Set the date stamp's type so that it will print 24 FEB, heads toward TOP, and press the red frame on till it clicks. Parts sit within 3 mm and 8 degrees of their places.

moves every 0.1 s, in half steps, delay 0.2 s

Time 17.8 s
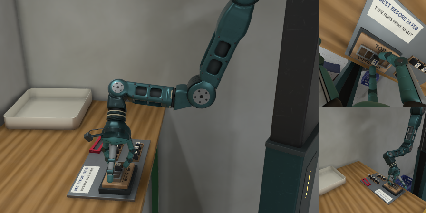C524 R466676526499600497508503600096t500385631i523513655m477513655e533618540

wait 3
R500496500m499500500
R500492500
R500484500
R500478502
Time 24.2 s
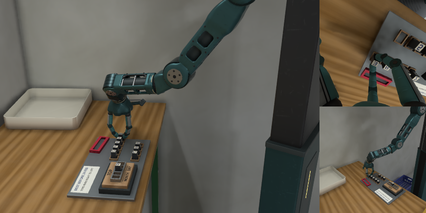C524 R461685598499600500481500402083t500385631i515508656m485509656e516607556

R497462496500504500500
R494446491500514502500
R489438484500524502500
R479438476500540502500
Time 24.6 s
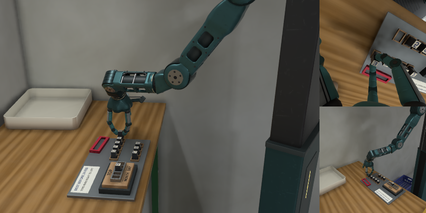C524 R461680598499600500479500402083t500385631i515508656m485509656e517608556

R472446469501554504500
R461458459501566504500
R456472451499574504500
R454484444497580507500
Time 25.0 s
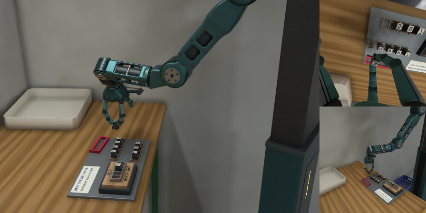C524 R457668593497600502453500412083t500385631i515508656m485509656e513605555

R456492439495582507500
R457496435495582507500
R460496432494582509500
R467498425492582510500
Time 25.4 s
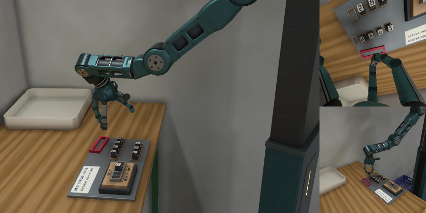C524 R447664581493600503413496452083t500385631i515508656m485509656e498593554

R475498421489582508500
R484500418489582504500
R491502414487582498500
R501504412486582492500
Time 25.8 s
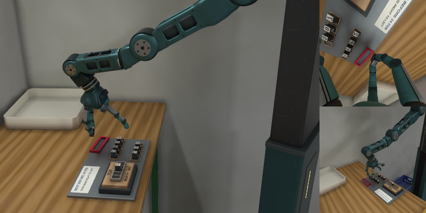C524 R439663563490599503402489518083t500385631i515508656m485509656e490582552

R511504410488584488500
R526504413491582487500
R541504417495580487500
R555504426496572491500
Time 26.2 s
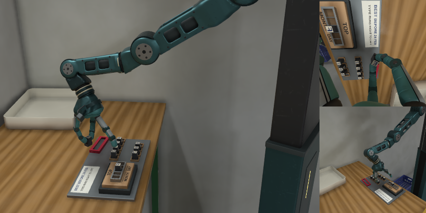C524 R440664546496600500425497566083t500385631i515508656m485509656e492586548

R563502435499566496500
R565500445500562500500
R568500452498560502500
R562502462499550504500
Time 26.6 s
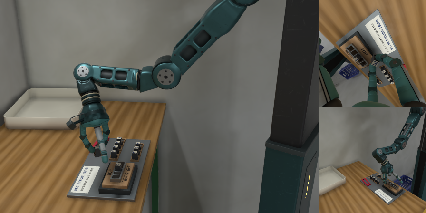C524 R450664530503600499470502595083t500385631i515508656m485509656e509605542

R548504474498536502500
R530506486498522502500
R513514493500512502500
R504522497
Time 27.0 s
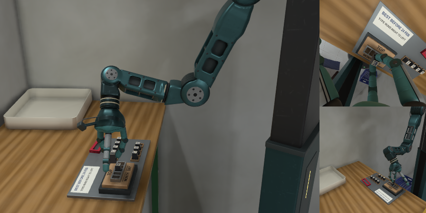C524 R463664521500600497506503600083t500385631i515508656m485509656e529616539

R500526500
R500524500
R500522500
R500518500
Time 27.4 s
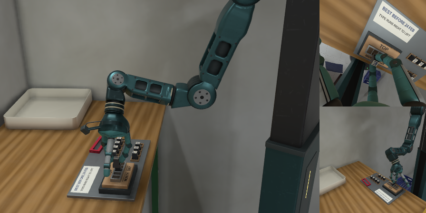C524 R465668520499600498511502599083t500385631i515508656m485509656e533618538

hold
R500504500
R500502500
hold
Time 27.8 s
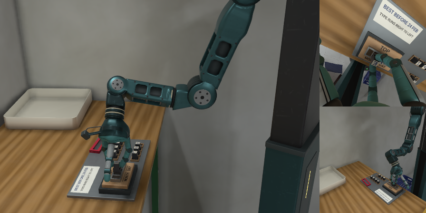C524 R465672520500600498511502599083t500385631i515508656m485509656e533618538

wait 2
R500502502500502500500
R500502502500506500500
R500504502500506500500
R498504500500504500500
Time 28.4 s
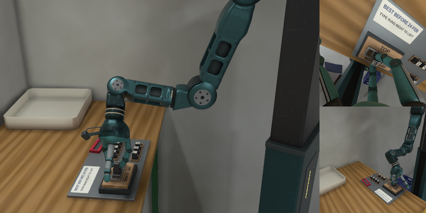C524 R465672521499600498511503599083t500385631i515508656m485509656e533618538

R500508500502504498500
R500510500
R500512500500500500500
R500510500
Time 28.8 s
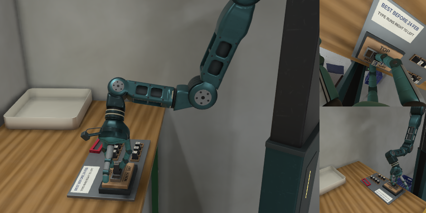C524 R465673521500600498515502599083t500385631i515508656m485509656e534618538

R500510500
R500510500
R500508500
R500506500
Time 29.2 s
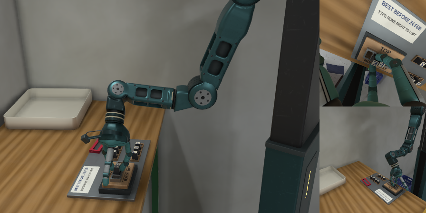C524 R465676521500600498515502599083t500385631i515508656m485509656e533618538

hold
hold
Ri505503501m495503501
Ri507504500m493504500
hold
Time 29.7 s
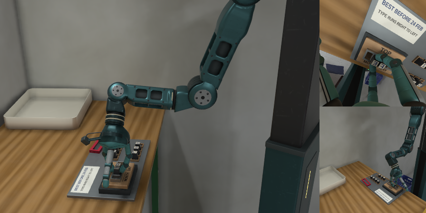C524 R465677521500600498515502599083t500385631i515508656m485509656e533618538

Ri506504499m494504499
Ri504502499m496502499
Ri503502498m497502498
Rm499501498
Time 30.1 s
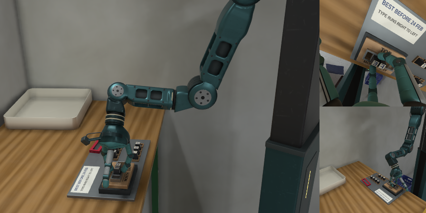C524 R465677521500600498515502599093t500385631i521512656m479512656e533618538

Ri500500498m500500498
hold
Ri500500499m500500499
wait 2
R500498500
R500494502
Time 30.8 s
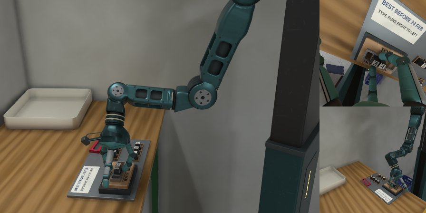C524 R465677521500600498515502599096t500385631i523513653m477513653e533618538

R500488502
R499484506
R499482516
R497482529
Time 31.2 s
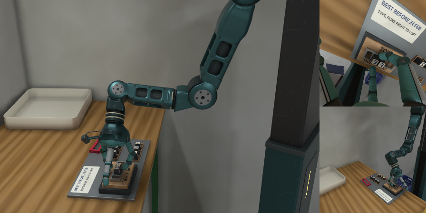C524 R465675521500600498515502599096t500385631i523514653m477513653e534618538

R495488548
R492494565500498500500
R491498581502498500500
R489500592502498500500
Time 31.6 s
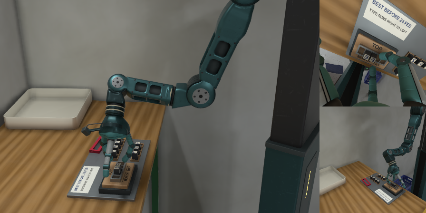C524 R464672529500600498515502599096t500385631i523514653m477513653e533617540

R488502598502498500500
R489502600502498500500
R491506600502498500500
R490512598502496500500
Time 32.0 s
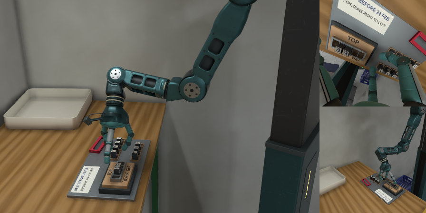C524 R462672551500600499513501599096t500385631i523514653m477513653e527614549

R491516589
R492520577
R495520558
R495516540
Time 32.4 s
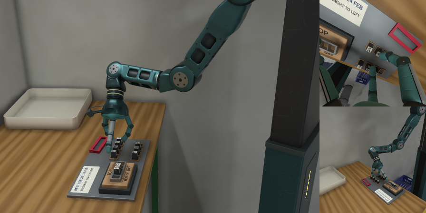C524 R460675569500600499511501599096t500385631i523514653m477513653e522610557

R498510521502498500500
R498506511
hold
hold
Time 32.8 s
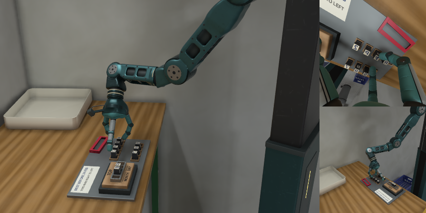C524 R460678576500600499511501599096t500385631i523514653m477513653e517606562

R500500500
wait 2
R500504500
R500508500500502500500
R498514502
R498518502
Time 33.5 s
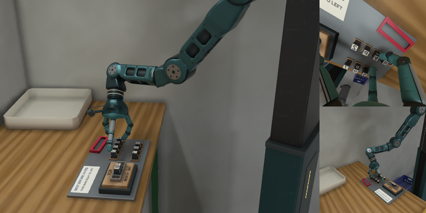C524 R459679577500600500511500599096t500385631i523514653m477513653e517606563

R498522500
R500522500
R500516500
R500510500
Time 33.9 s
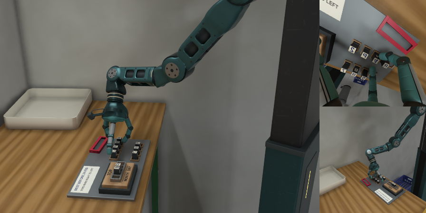C524 R459683577500600500512500599096t500385631i523514653m477513653e516605564

hold
hold
hold
Ri494496501m506496501
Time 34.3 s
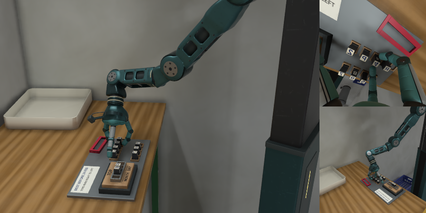C524 R459685577500600500511500599096t500385631i523514653m477513653e515604564

hold
Ri494496501m506496501
Ri494496501m506496501
Ri493496500m507496500
Ri492495499m508496499
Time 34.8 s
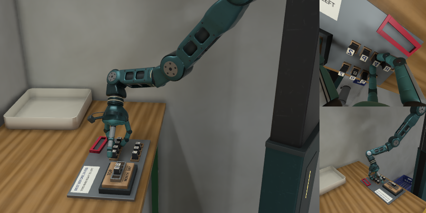C524 R459685577500600500511500599087t500385631i518510654m483510654e515604564

Ri490494497m509495498
Ri489494497m509495498
Ri490494496m510494497
hold
hold
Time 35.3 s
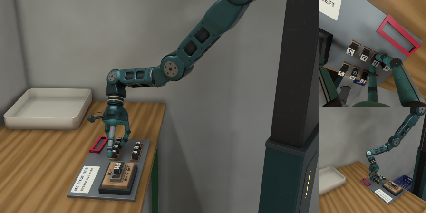C524 R459685577500600500512500599083t500385631i515509656m485509656e515604564

R500500500
R500494500
R500480498503494504500
R498466498504486509500
R495452497507474517500
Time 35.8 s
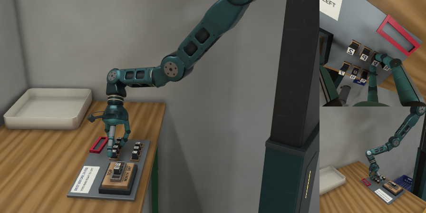C524 R459683577499600500510500600083t500385631i515508656m485509657e516605563

R493444495513460524500
R488448492522444530500
R486454491529430533500
R484466483537422532500
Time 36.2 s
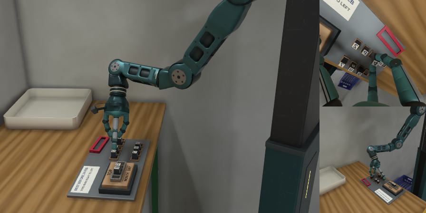C524 R457673576485599506488492599083t500385631i515508656m485509657e521609560

R484480479540418529500
R486490472541418521500
R491494465541420512500
R498498460542420506500
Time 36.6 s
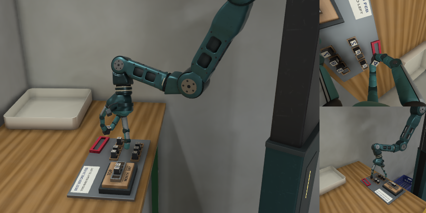C524 R453667573457589514442460571083t500385631i515508656m485509657e528614552

R503498455541420500500
R509500449539422492500
R514502446539422488500
R516502444536422485500
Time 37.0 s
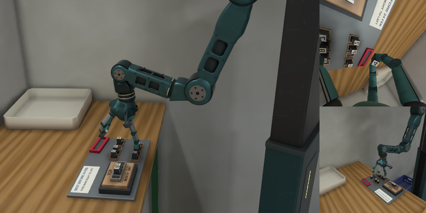C524 R453666564446584511417445512083t500385631i515508656m485509657e533617545

R520502443535422479500
R522502443533420473500
R523506442530418468500
R526508444525418461500
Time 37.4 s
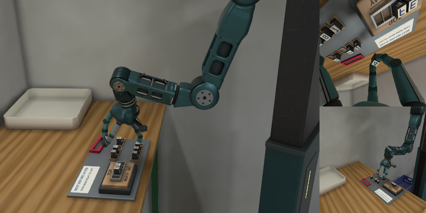C524 R457667552453588504422461451083t500385631i515508656m485509657e535618539

R526508446522420457500
R524510455516428458500
R521512463513438461500
R513512475508456470500
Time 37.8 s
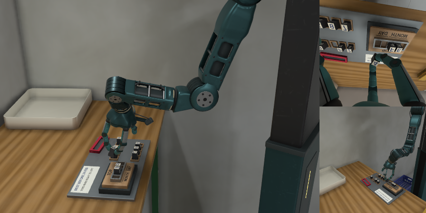C524 R463668540480598501459492409083t500385631i515508656m485509657e533617534

R509512484504472479500
R505510493500484490500
R504510497499492496500
hold
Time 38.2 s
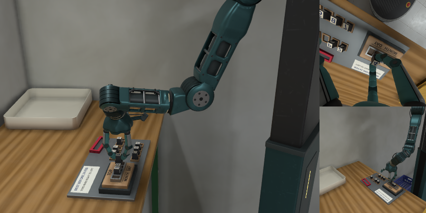C524 R466671535499600503487503401083t500385631i515508656m485509657e529616531

R500504500
hold
hold
hold
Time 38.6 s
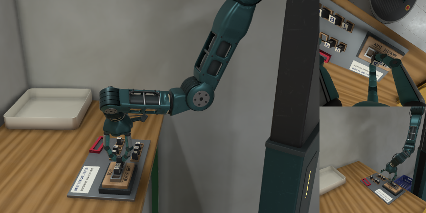C524 R467672535500600502489502401083t500385631i515508656m485509657e529616531

hold
R502500498500502502500
R502502498501502504500
R502504498503502504500
R500506500
R500508500
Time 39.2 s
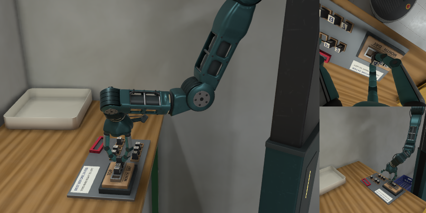C524 R466673535499600503488503401083t500385631i515508656m485509657e529616531

R500510500
R500510500
R500510500
R500510500
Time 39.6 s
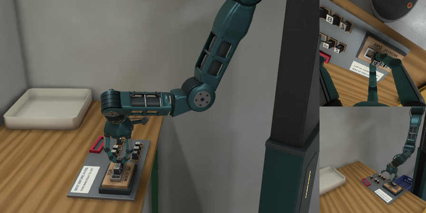C524 R467674534498600504487503401083t500385631i515508656m485509657e530616530

R500510500
hold
R500504500
hold
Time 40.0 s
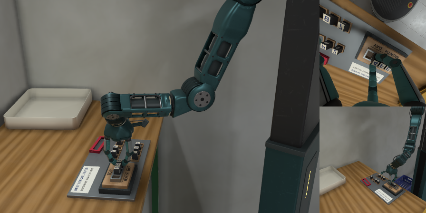C524 R467676534498600504487503401083t500385631i515508656m485509657e529616530

hold
Ri506503501m494503501
Ri507504500m493504500
hold
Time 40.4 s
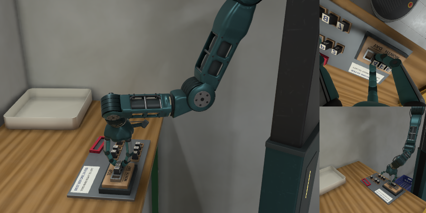C524 R467677534498600504487503401083t500385631i515509656m485509657e529616530

Ri506504499m494504499
Ri504502499m496502499
Ri503502498m496502498
Rm498501498
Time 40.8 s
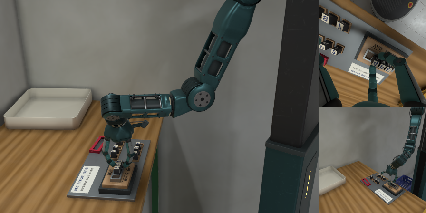C524 R467677534498600504487503401094t500385631i522513656m478513656e529616530

Ri500500498m499500498
Ri500500498m500500498
hold
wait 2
R500496500
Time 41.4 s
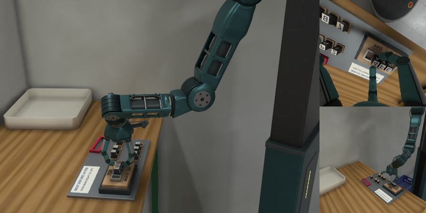C524 R467677534498600504487503401096t500385631i523513652m476514653e529616530

R500492500
R499484504
R498478509
R496472519
R492472532498500500500
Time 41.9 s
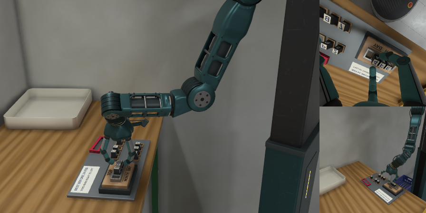C524 R466675535498600504487503401097t500385631i523514652m476514653e529616530

R485482550498498498500
R482494563498498498500
R481508571
R480518573498500498500
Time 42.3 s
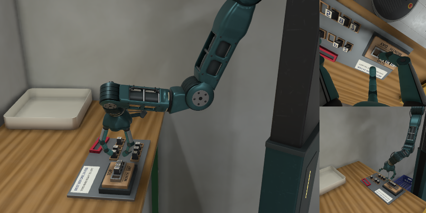C524 R465670541498600502488502401097t500385631i523514652m476514653e528616533

R479526569
R481528561
R485526548500498500500
R490522534
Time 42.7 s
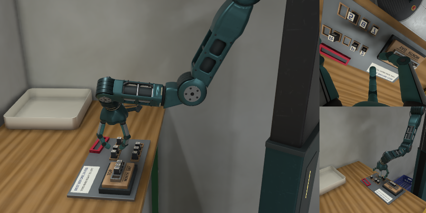C524 R460673556500600500488500401097t500385631i523514652m476514653e524614538

R496514519
R498506509
R500502502500500500500
hold
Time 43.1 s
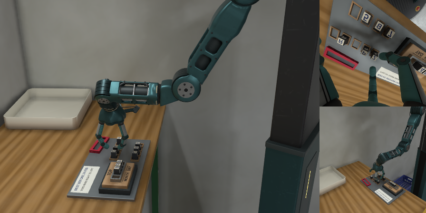C524 R458678564500600500489500401097t500385631i523514652m476514653e521613541

R500500500
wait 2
R500504500
R500510500
R500514500
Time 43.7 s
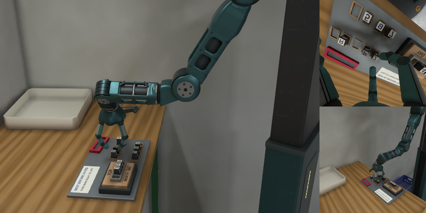C524 R458678565500600500489500401097t500385631i523514652m476514653e521612541

R500518500500502500500
R500520500
R500520500
R500516500
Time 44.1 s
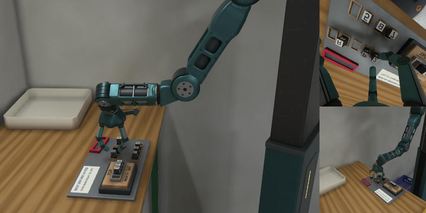C524 R458681565500600500489500401097t500385631i523514652m476514653e521612541

R500512500
hold
hold
hold
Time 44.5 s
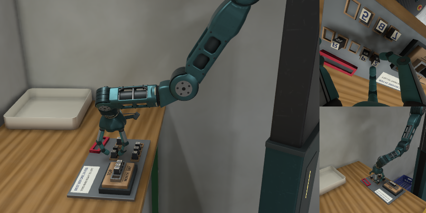C524 R458685565500600500488500401097t500385631i523514652m476514653e520612542

Ri494496501m506496501
hold
Ri494496501m506496501
Ri494496501m506496501
Ri494496501m507496501
